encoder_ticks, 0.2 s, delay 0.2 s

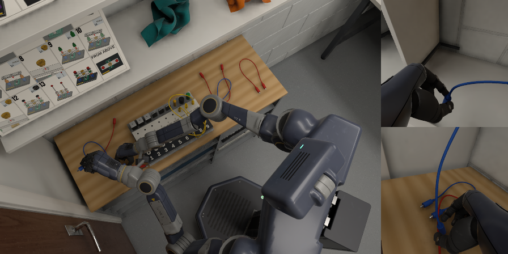R joints 0 64 -108 36 83 -9 42, 646 84 34, 0 46 -89, 98 19 10, 12, tips 15 28 124, 15 66 125, 6 44 74, -10 40 66, -21 39 59. L joints 16 37 -40 98 -32 -53 8, 662 179 383, 73 50 -47, -67 37 -65, 1, tips 16 -36 124, 17 -59 125, 6 -45 63, -10 -43 56, -22 -42 51. Torso joints 639. Base. Camera 244 213 1444, 14 -29 -95, -89 -45 1
2050,2780,818,2459,2997,1941,2524,12,15,28,124,15,66,125,6,44,74,-10,40,66,-21,39,59,2233,2473,1598,3163,1683,1440,2144,1,16,-36,124,17,-59,125,6,-45,63,-10,-43,56,-22,-42,51,639,0,0,2048

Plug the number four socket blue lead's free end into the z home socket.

2050,2780,817,2459,2997,1941,2525,5,15,33,124,15,61,125,6,44,73,-10,40,65,-21,39,59,2233,2473,1598,3163,1683,1440,2144,0,17,-53,118,19,-43,119,6,-45,63,-11,-42,56,-21,-42,51,639,0,0,2048
